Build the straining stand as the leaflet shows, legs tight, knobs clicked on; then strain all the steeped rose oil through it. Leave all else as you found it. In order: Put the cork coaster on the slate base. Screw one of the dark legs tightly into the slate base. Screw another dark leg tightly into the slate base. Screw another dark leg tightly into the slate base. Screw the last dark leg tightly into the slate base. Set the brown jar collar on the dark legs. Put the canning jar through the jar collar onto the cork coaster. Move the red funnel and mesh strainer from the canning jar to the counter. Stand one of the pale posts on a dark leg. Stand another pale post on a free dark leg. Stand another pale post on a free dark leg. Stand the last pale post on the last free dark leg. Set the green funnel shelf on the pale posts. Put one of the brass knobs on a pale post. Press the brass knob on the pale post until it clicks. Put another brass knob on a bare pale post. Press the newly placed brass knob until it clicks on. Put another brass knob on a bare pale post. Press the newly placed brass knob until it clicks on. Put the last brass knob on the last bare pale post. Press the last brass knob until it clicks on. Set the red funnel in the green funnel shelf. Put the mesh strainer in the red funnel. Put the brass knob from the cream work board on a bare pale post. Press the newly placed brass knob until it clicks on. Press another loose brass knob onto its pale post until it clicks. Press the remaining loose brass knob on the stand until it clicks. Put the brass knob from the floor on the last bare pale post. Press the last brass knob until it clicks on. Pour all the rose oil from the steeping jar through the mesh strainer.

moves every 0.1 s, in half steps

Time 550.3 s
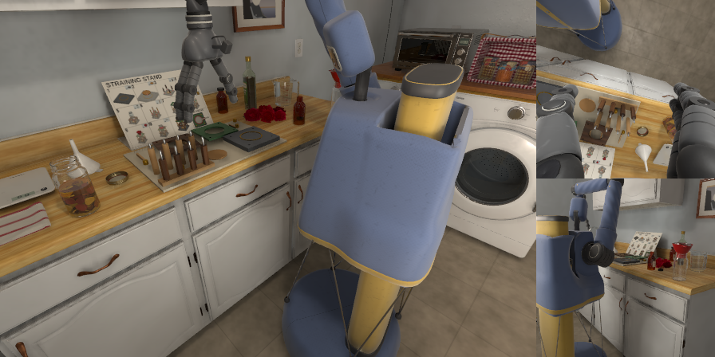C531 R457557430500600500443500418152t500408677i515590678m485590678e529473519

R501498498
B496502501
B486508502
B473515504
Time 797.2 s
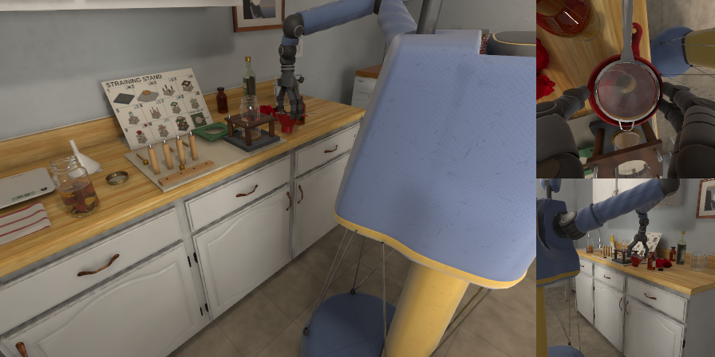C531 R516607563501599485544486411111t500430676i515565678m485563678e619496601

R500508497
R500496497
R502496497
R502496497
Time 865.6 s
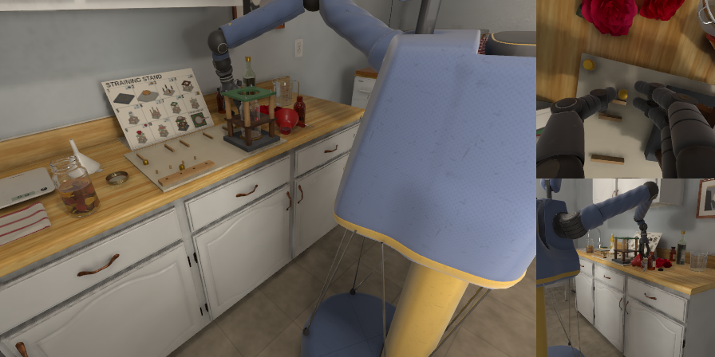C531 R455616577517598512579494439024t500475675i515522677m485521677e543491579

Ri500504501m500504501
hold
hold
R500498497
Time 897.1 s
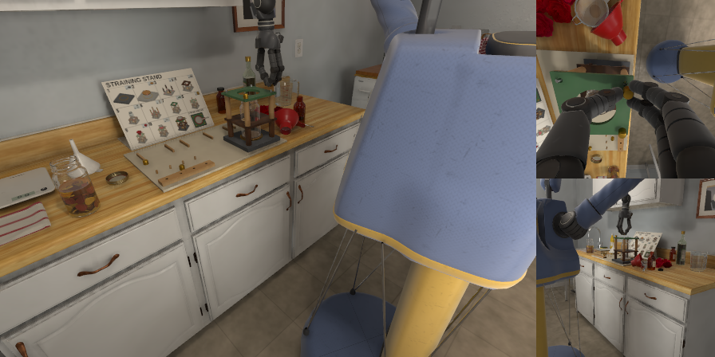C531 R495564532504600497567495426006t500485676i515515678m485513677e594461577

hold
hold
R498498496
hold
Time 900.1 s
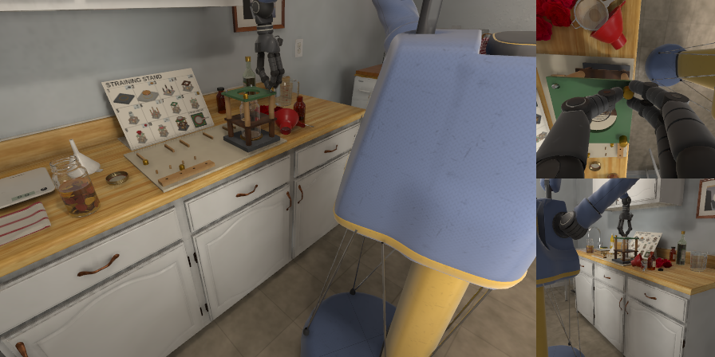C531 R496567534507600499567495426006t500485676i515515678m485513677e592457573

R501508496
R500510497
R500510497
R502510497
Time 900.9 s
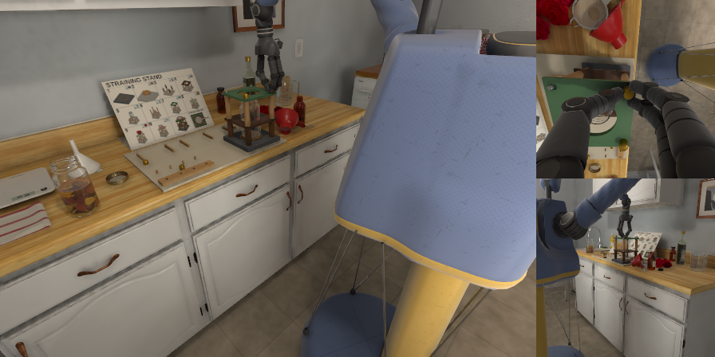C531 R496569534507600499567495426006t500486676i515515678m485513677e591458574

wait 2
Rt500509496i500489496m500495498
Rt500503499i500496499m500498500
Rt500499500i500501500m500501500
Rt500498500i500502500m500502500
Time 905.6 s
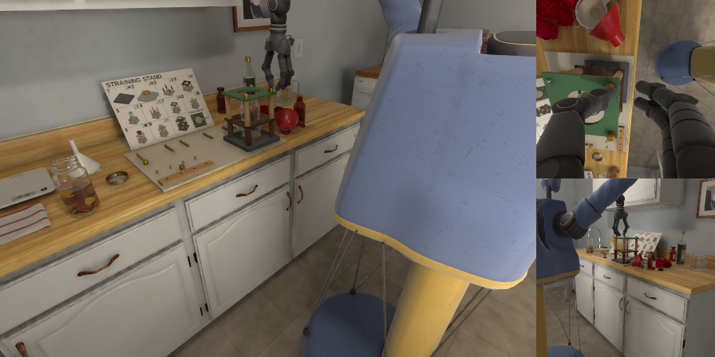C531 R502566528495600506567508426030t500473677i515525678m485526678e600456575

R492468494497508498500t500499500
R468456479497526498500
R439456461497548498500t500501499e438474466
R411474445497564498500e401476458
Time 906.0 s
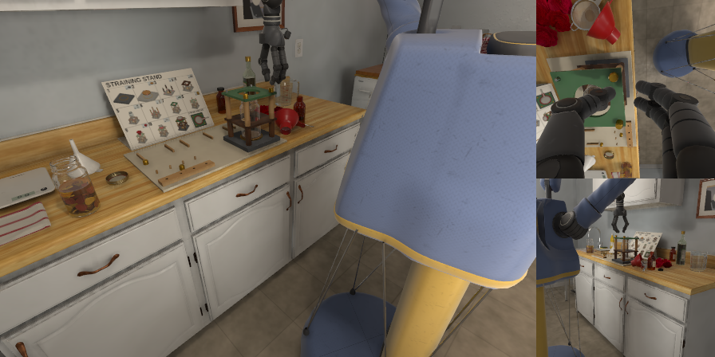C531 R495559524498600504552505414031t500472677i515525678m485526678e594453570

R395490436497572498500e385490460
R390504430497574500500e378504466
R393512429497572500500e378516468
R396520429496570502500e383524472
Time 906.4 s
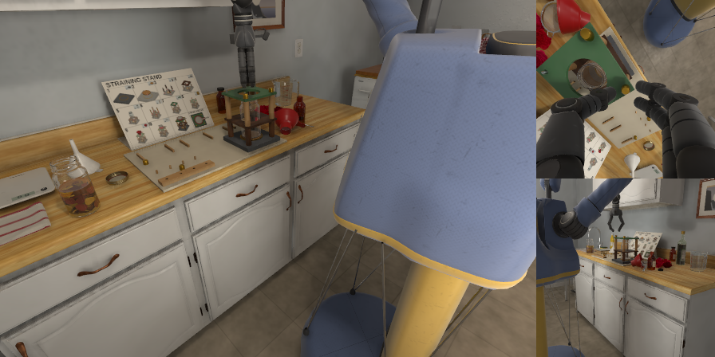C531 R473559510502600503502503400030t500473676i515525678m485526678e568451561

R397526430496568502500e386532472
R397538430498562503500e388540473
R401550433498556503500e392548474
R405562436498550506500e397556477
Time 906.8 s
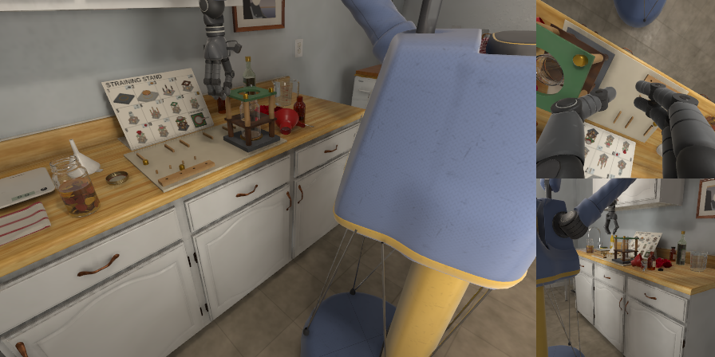C531 R452567496502600500458501409030t500473676i515525678m485526678e544458553

R410570440498544506500e401560478
R415580446499536504500e404564475
R420586450499528504500e408568473
R426594452499522504500e412572474
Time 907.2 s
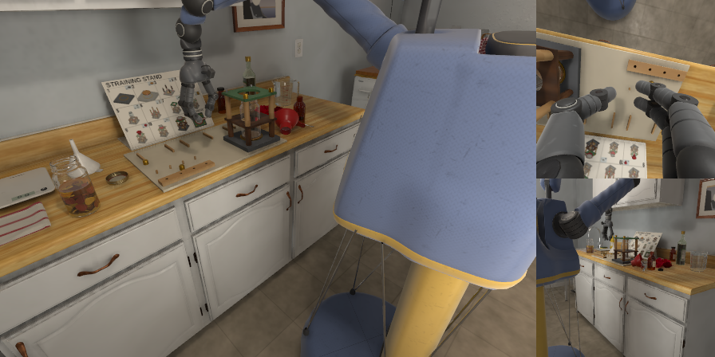C531 R434583484500600499435499424030t500473676i515525678m485526678e524470546

R431596455499518504500e419572474
R439598461499514504500e426572475
R445594466500508503500
R456582472500504503500
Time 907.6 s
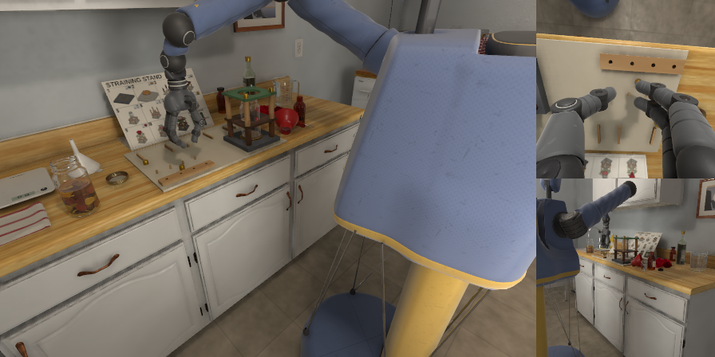C531 R420604476500600498427499432030t500473676i515525678m485526678e508484539

R466568479500502503500
R475550486
R483534490
R492518494
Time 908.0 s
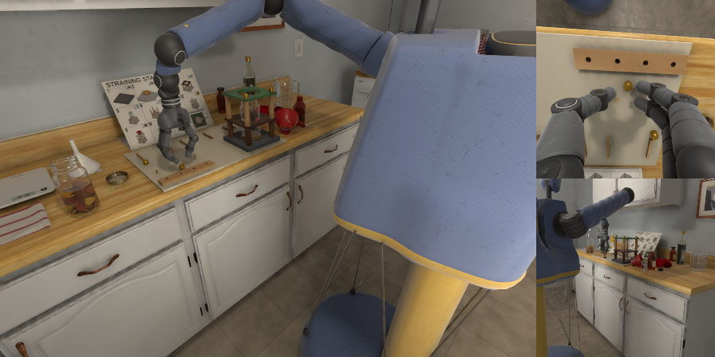C531 R414615473499600498426498432030t500473676i515525678m485526678e501493536

R498506496e496506499
Re498500499
hold
hold
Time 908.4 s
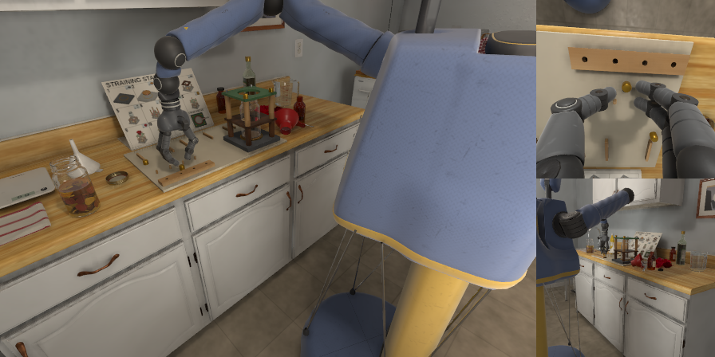C531 R414616472498600498427498432030t500473676i515525678m485526678e500493535

hold
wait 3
R501504496
R501508496
R501510496
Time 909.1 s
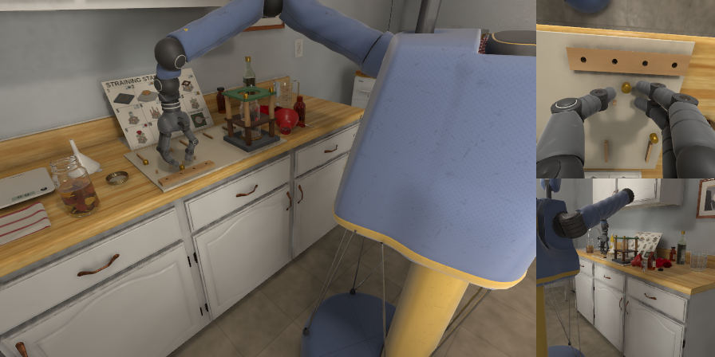C531 R414618472498600498427498432030t500473676i515525678m485526678e500494535

R501510496
R502510497
R502510497
R500510497
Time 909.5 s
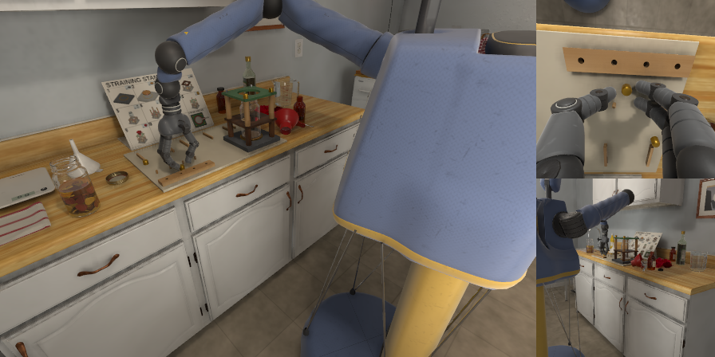C531 R414620472498600498427498432030t500473676i515525678m485526678e499495536

R500510497
R500510497
R502510497
R502510497
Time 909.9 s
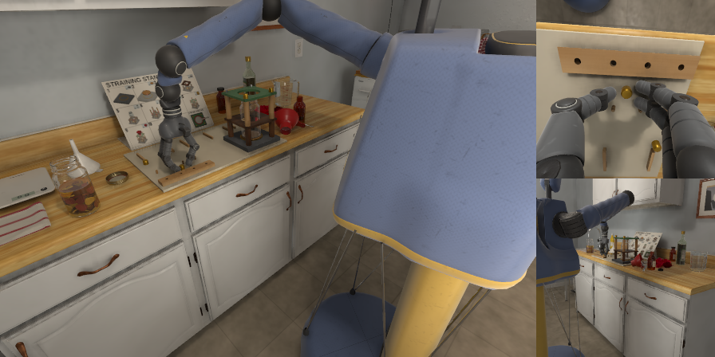C531 R414623472499600498427498432030t500473676i515525678m485526678e499497536

R501508498
R501498498
R500498497
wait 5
Rt500504500i500495500m500496500
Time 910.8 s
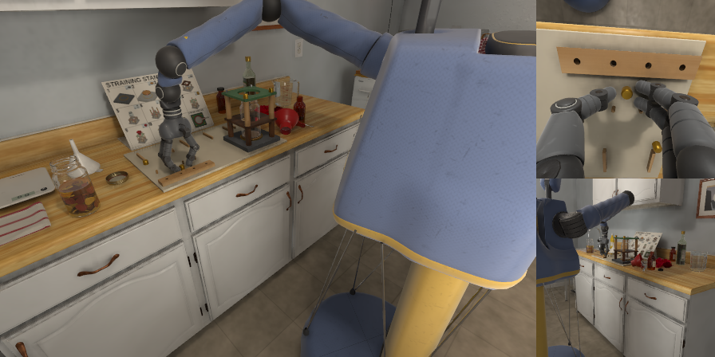C531 R414623472499600499427498432030t500473676i515525678m485526678e498498536

R500496497
Rm500496500
Rt500504500i500495500m500496500
R502498497t500504500i500495500m500496500
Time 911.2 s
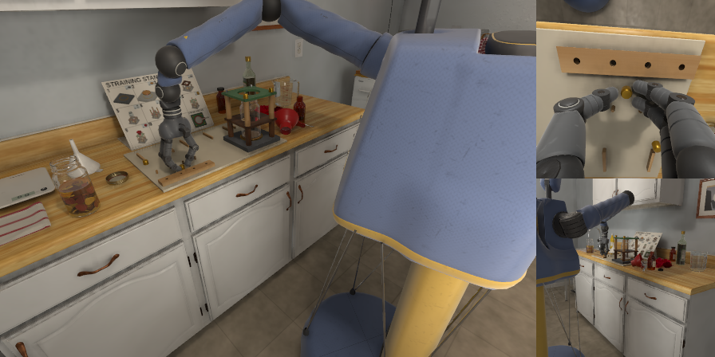C531 R414623472499600498427498432021t500477676i515520678m485521678e498497536

Rt500504500m500496500
Rt500504500i500495500m500496500
Rt500504500i500495500m500496500
Rt500504500i500495500m500496500
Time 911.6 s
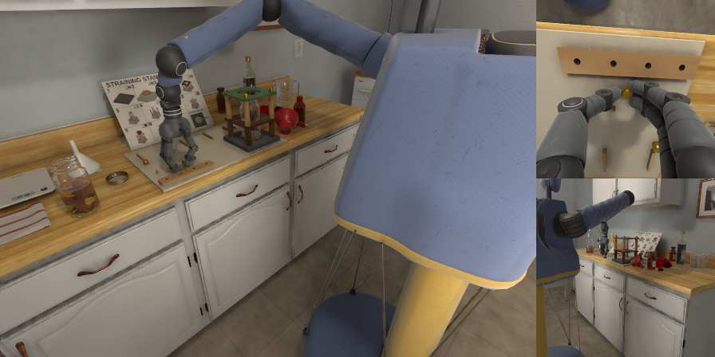C531 R414623472498600498427498432012t500482676i515515678m485517678e498497536

Rt500499500i500495500m500496500
Rt500501500i500499500m500499500
Rt500506498i500496498m500497499
Rt500512495i500494496m500494497
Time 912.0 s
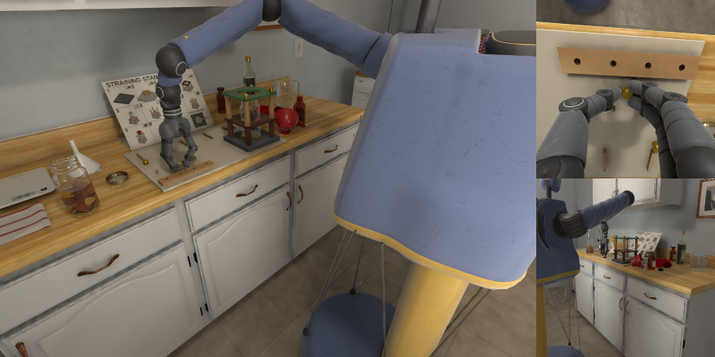C531 R414623472498600498427498432009t500483677i515513678m485515678e498497536

Rt500515494i500490496m500491496
hold
R500494497t500512495m500490496
R501476498i500490496
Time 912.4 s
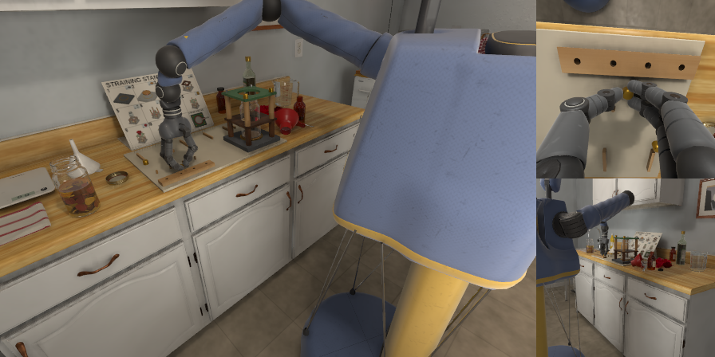C531 R414622472499600498427498432006t500485676i515512678m485515678e498497536

R503454500
R510428510
R518410523e536452515
R530398540499502502500e553442530
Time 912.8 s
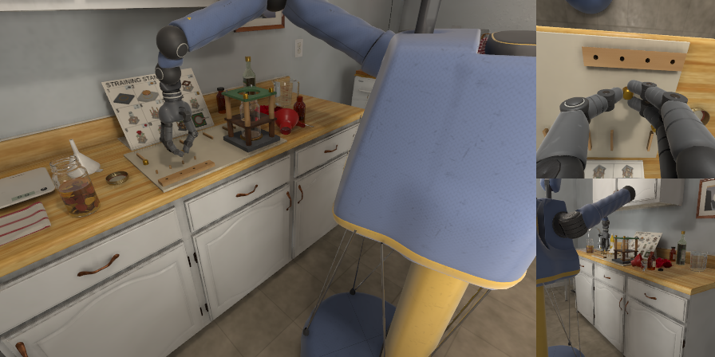C531 R416607476498600498426497432006t500485676i515512678m485515678e504490538

R541396551e565440539
R551398566498500499500e572442547
R559406572e577448548
R562412577e581454551
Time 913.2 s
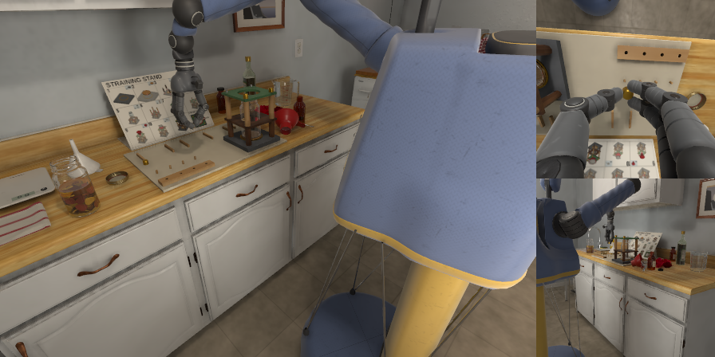C531 R425589488497600498426496433006t500485676i515512678m485515678e520477548

R565420579e584460551
R567424583e587462551
R569428585e591466549
R571434586e592472547
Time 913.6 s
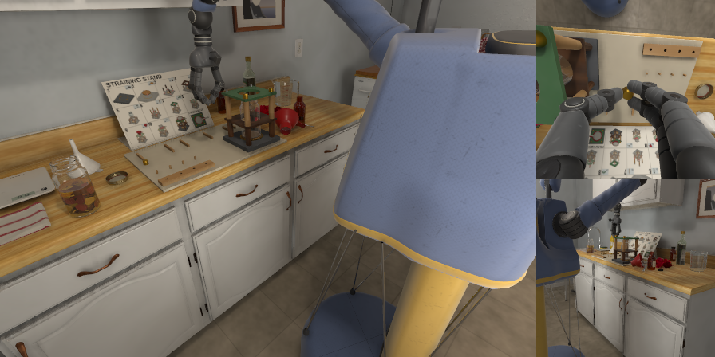C531 R441572508497600497426496433006t500485676i515512678m485515678e539468559

R573442590501500498500e593478545
R573448595e595482547
R574456598e593488545
R574466601e590496543
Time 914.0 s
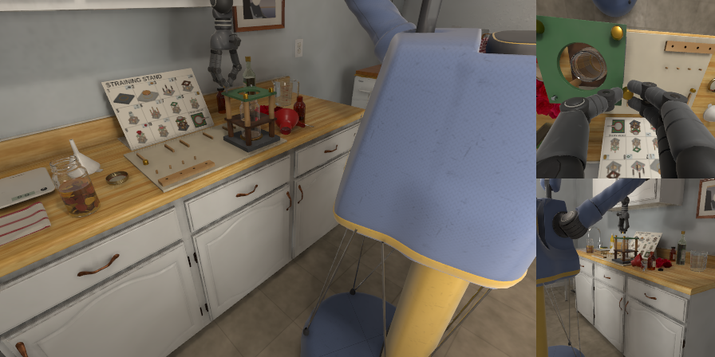C531 R456561529497600497426496433006t500485676i515512678m485515678e560464569

R573480603e588500539
R568492599501500498500e587486521
R559500592e576486515
R549508577e558502519
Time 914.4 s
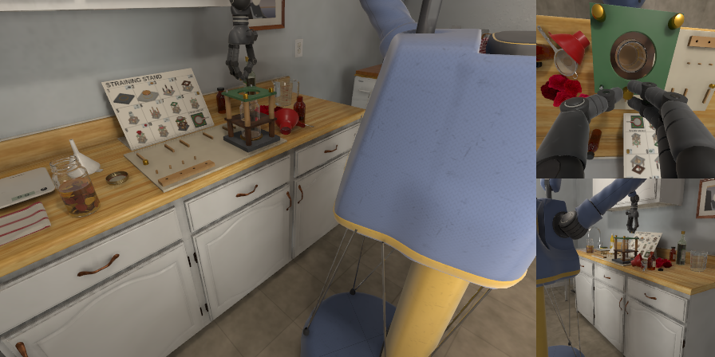C531 R469560549497600497426496433006t500485676i515512678m485515678e579462575

R539514562e541514526
R528514546501500498500e527516520
R518510529e518512513
R510504513e508508509
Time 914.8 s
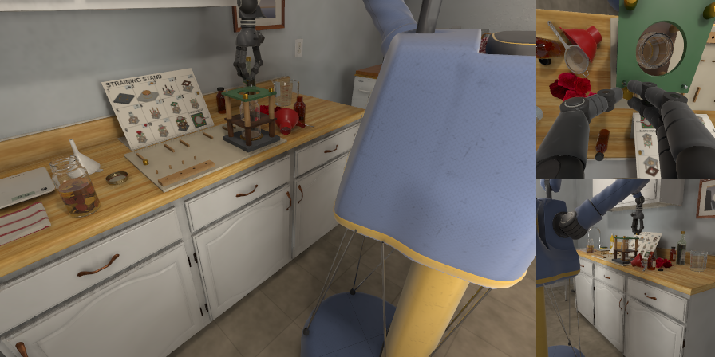C531 R474564559497600497426496433006t500485676i515512678m485515678e586465579

Re502504504
hold
hold
hold
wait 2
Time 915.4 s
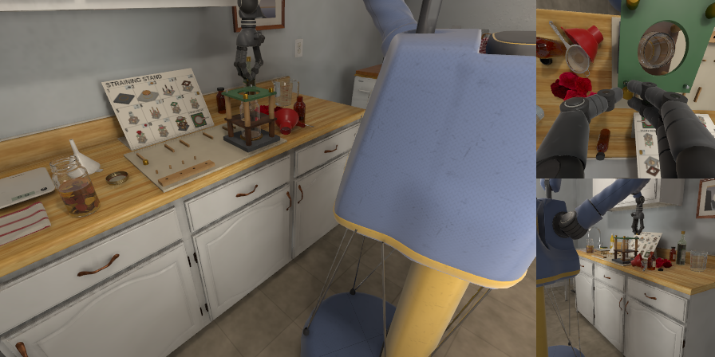C531 R475563559497600497426496433006t500485676i515512678m485515678e586465579

R502500494
R505504494497500500500
R506506495494500501500
R508506496
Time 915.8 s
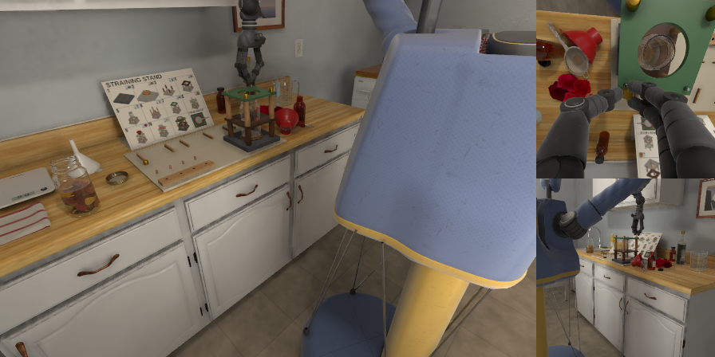C531 R475565559497600495426495433006t500485676i515512678m485515678e587466581

R508506493497500500500
R505506494497500500500
R502506494
R501508496
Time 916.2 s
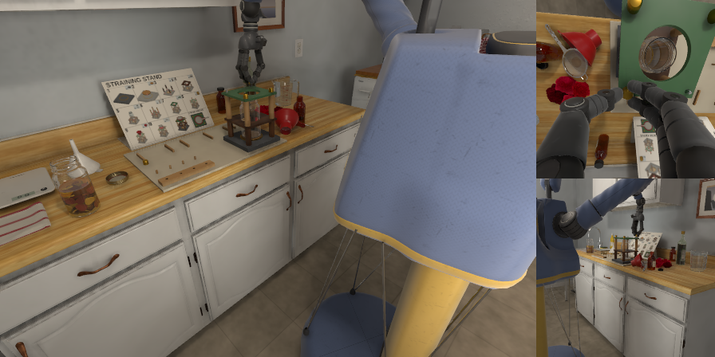C531 R476567558497600494426494433006t500485676i515512678m485515678e588468582

R501508496
R500508497
R500508497
R502510497
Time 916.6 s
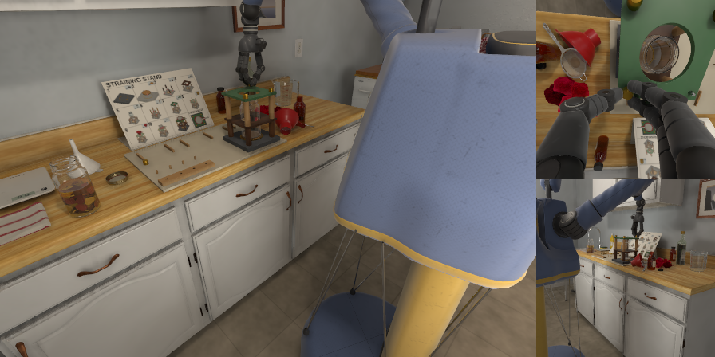C531 R476569558497600493426494433006t500485676i515512678m485515678e588469583

R502510497
R501496496
R500496497
hold
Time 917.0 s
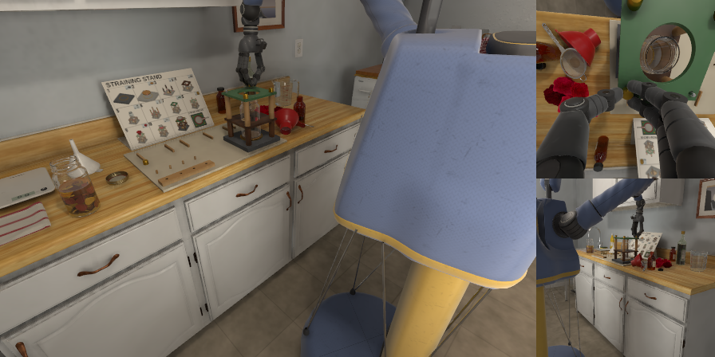C531 R476569558497600493426493433006t500485676i515512678m485514677e587469583

hold
hold
hold
Rt500510496
Rt500505498i500496498m500495498
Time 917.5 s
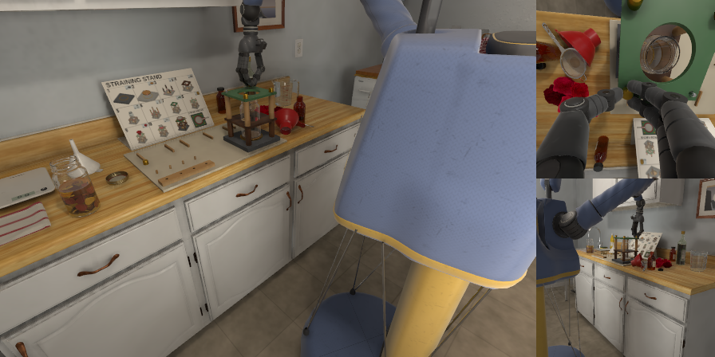C531 R476569558497600494426493433006t500485676i515512678m485514677e587469583

Rt500499500i500501500m500501500
Rt500499500i500502500m500502500
Rt500497500i500503500m500503500
Rt500496500i500504500m500504500
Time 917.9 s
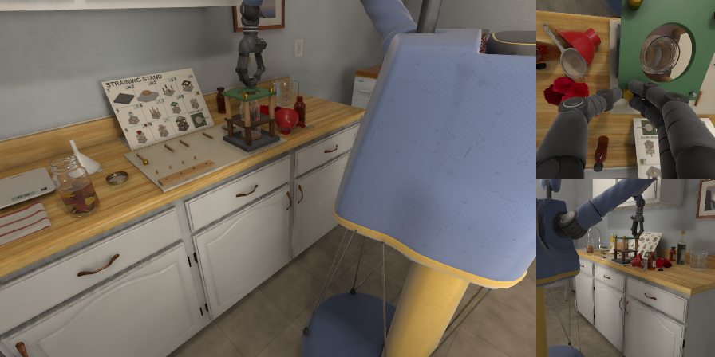C531 R476569558497600494426494433011t500482676i515514678m485517678e587469583

Rt500490500i500512500m500509500
Rt500492500i500513500m500509500
Ri500509500m500506500
Ri500503500
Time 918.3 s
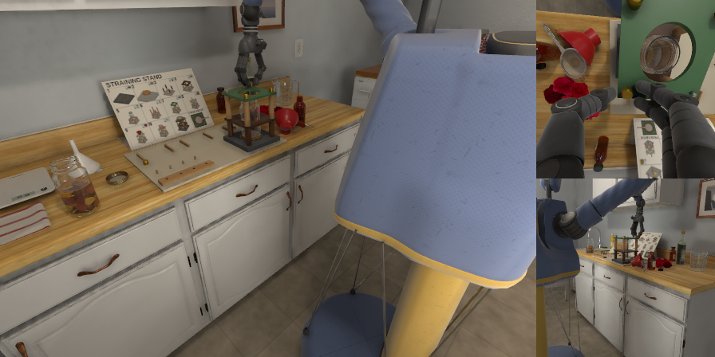C531 R476569558497600494426494433030t500473677i515526678m485525678e587469583

Rt500499501
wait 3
R499474494
R494454491502500497500
R481462478509500494500e463452452
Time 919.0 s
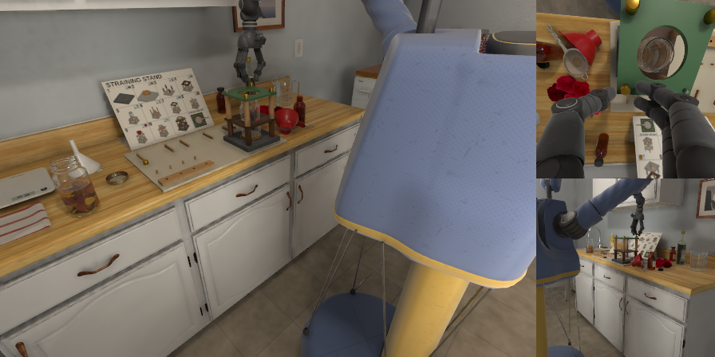C531 R476565558498600494426494433030t500473677i515526678m485525678e587467582

R470486467514500491500e435438431
R468498466516500489500e433452437
R476502475512500491500e446476459
R491502488
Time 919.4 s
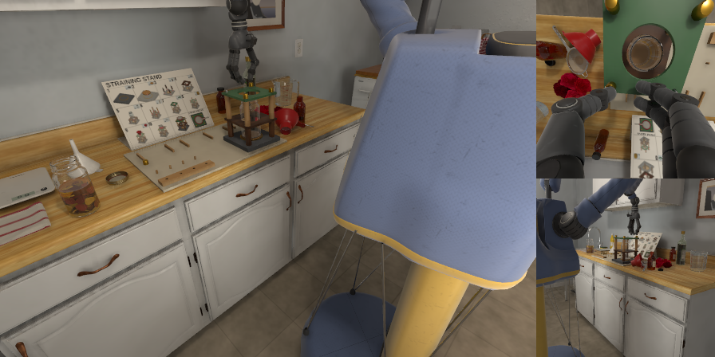C531 R470564552505600504426506433030t500473677i515526678m485525678e575457569

R500498497
hold
hold
hold
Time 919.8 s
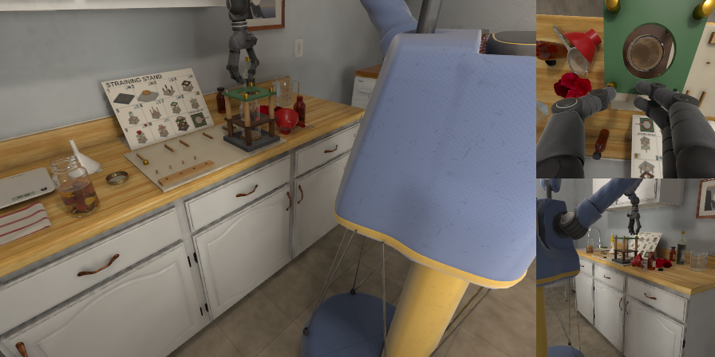C531 R470564552505600504426506433030t500473677i515526678m485525678e574457568

hold
hold
R500498497
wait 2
R501496496
hold
R501500496
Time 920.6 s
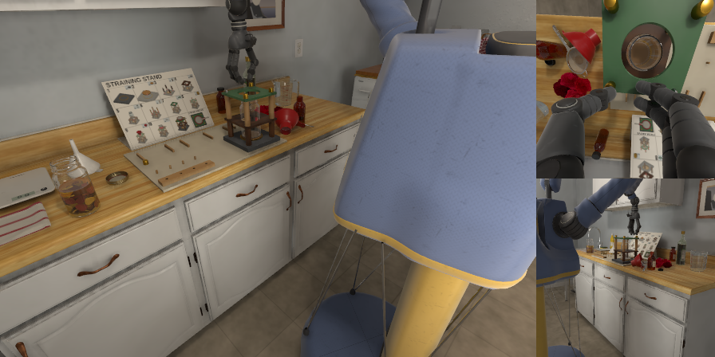C531 R469564552505600504426506433030t500473677i515526678m485525678e574457568

R501504496
R501508496
R500510497
R500510497
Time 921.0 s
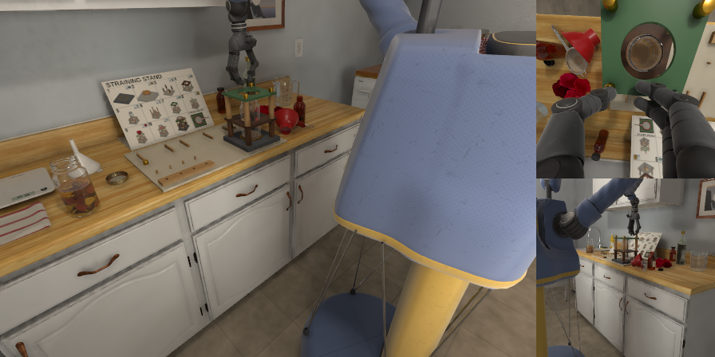C531 R469565552505600504426506433030t500473677i515526678m485525678e573457569

R500514497
R501518498500500500500
R501520498
Rt500498501
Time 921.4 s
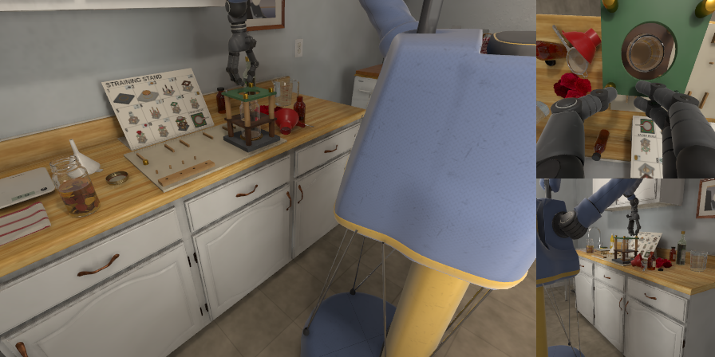C531 R470566552506600505426507433029t500474676i515526678m485525678e572457568

hold
Rt500498502
hold
R500504497
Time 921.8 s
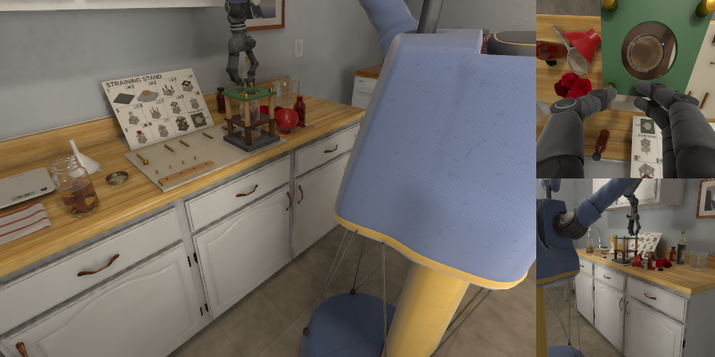C531 R469566552506600505426508433029t500474676i515526678m485525678e571457568

R498486496t500498502
R480472483496498505500t500498502e499494494
R456460465496498505500t500500501e476488479
R431468445496498505500t500501499e444492468
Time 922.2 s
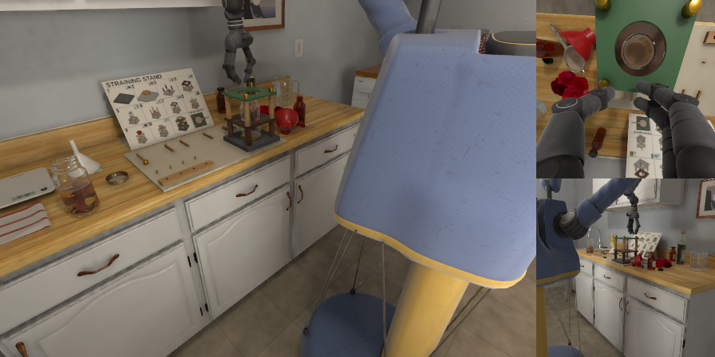C531 R465562549504600504427506432032t500471678i515526678m485525678e570455565

R408488436498498503500e419504464
R399508431498498503500e406516465
R396518432498498503500e405522463
R398524433496498505500e405526463
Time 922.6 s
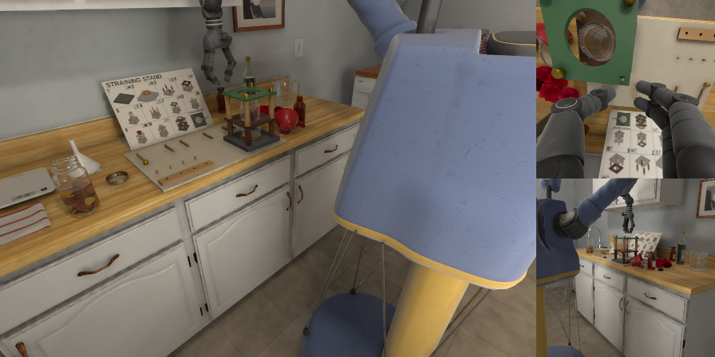C531 R445562535503600502428503431030t500473677i515526678m485525678e551457556

R401528433e406530462
R402532434499498504500e406536459
R403538432499498504500e408542456
R403544432499498504500e409546454
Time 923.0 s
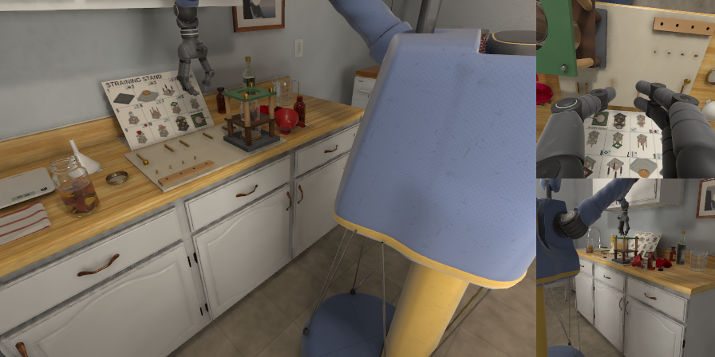C531 R424570522501600500429501430030t500473677i515526678m485525678e532463546

R407548435499498504500e411548453
R410554437499498504500e413552452
R414560438e416558452
R417566437499498504500e417564450
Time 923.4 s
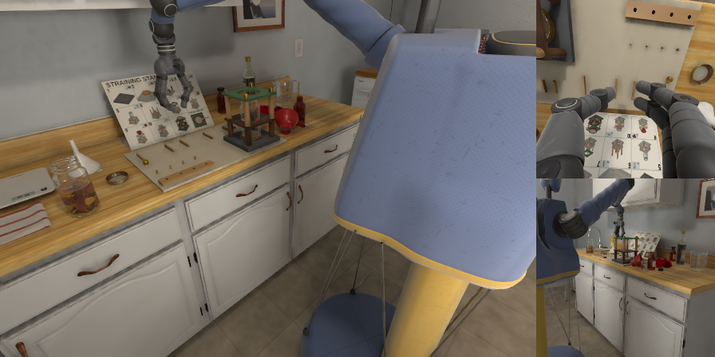C531 R405581508500600499429499429030t500473677i515526678m485525678e513473535

R420570437e421568448
R423576439e424572445
R427580440e428574443
R435580443500500503500e434574445
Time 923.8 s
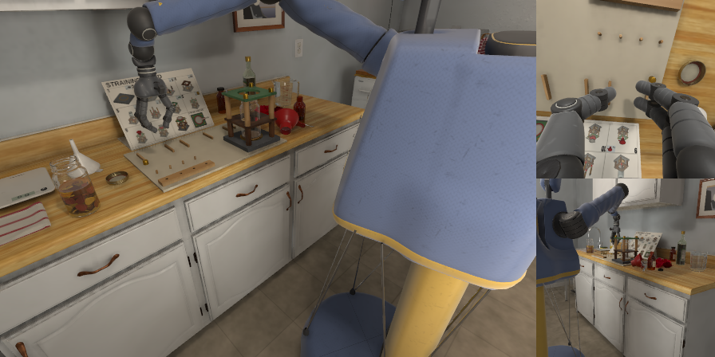C531 R389597496500600498430498429030t500473677i515526678m485525678e498486522

R441576448e442576451
R453566459499500504500e451564458
R462558467
R474544475
